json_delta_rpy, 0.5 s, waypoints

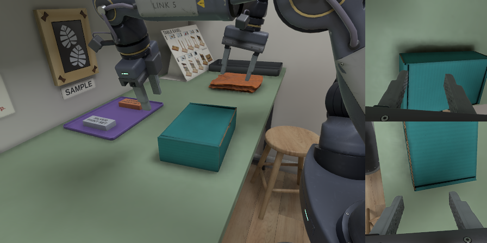R 388 -147 195, 20 -1 -98, 98 -7 21, 62. L 564 51 178, -3 -34 -94, -6 -94 34, 50. Base. Camera 318 533 371, 30 -85 -44, -95 -31 -4

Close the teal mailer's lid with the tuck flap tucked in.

{"done": true}
